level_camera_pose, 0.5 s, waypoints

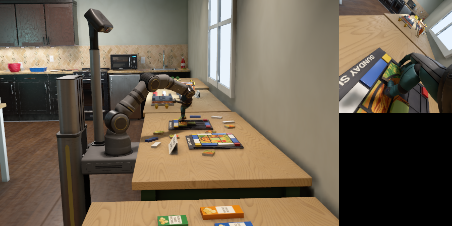R 73 443 2099, -11 99 0, 1 0 100, 28, tips 13 12 91, 13 68 92, 5 38 52. Base. Camera 476, 0 19 98, 100 1 0
R518611775489599500501500600028t500500500i500500500m500500500 B500500500

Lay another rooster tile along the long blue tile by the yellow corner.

R518614775489599500501500600013t500505499i501495499m500500501
